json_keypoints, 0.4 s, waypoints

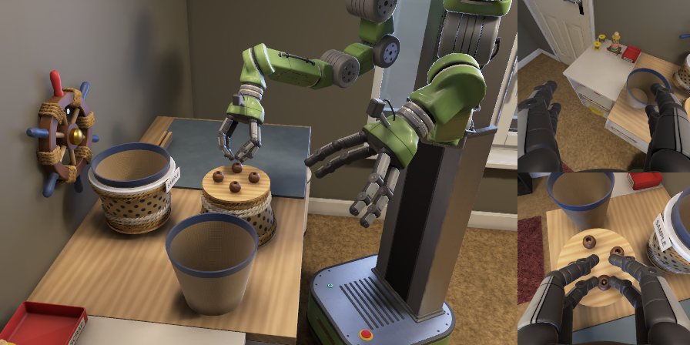R 581 25 1004, 43 47 -77, 74 -67 0, 12, tips 19 -13 147, 18 15 147, -18 14 147, -18 -15 146. L 560 471 1176, 79 0 -62, 0 -100 0, 126, tips 18 74 147, 18 -74 147, -18 -74 147, -18 74 147. Base. Camera 933 1034 1613, -32 -79 -53, -93 37 2
{"right": {"points": [529.5, -32.3, 1096.3, 569.3, 35.5, 1004.3, 593.2, 13.9, 1004.3], "thumb": [18.5, -13.3, 146.6], "index": [18.4, 14.9, 146.8], "middle": [-18.4, 14.5, 146.7], "ring": [-18.4, -15.2, 146.5]}, "left": {"points": [465.0, 471.0, 1250.0, 559.7, 398.1, 1176.2, 559.3, 544.2, 1176.0], "thumb": [18.4, 74.0, 146.6], "index": [18.4, -74.1, 146.5], "middle": [-18.4, -74.1, 146.5], "ring": [-18.4, 74.1, 146.5]}, "base": [0.0, 0.0, 0.000]}

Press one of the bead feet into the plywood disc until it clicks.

{"right": {"points": [529.3, -33.0, 1093.0, 573.7, 30.8, 1001.0, 588.6, 17.2, 1001.0], "thumb": [18.5, -5.1, 146.6], "index": [18.4, 6.0, 146.8], "middle": [-18.4, 6.6, 146.7], "ring": [-18.4, -7.3, 146.5]}, "left": {"points": [465.3, 471.2, 1250.0, 560.0, 398.2, 1176.2, 559.6, 544.2, 1175.7]}}
